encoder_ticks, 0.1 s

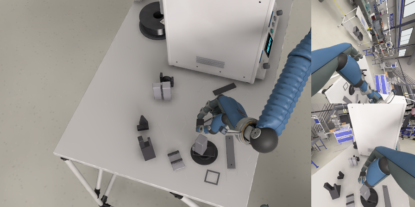R joints 94 16 76 94 48 103 -8, 806 -104 1201, 63 8 -78, 15 -99 1, 12, tips 27 48 198, 29 101 200, 11 72 101, -18 69 90. L joints 141 61 6 142 -34 51 62, 615 261 1323, 59 -81 3, -75 -53 40, 154, tips 26 17 196, 37 -167 198, 7 -168 200, -22 -169 194. Torso joints 479. Camera 669 531 2386, 24 -48 -85, -94 -32 -9
3119,2226,2909,3115,2588,3223,1958,12,27,48,198,29,101,200,11,72,101,-18,69,90,3654,2742,2115,3659,1665,2632,2753,154,26,17,196,37,-167,198,7,-168,200,-22,-169,194,479

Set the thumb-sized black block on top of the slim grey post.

3113,2207,2904,3128,2581,3207,1957,0,28,58,196,30,91,197,11,72,101,-18,69,90,3652,2740,2116,3659,1667,2633,2753,154,26,17,196,37,-167,199,7,-168,200,-22,-169,194,479
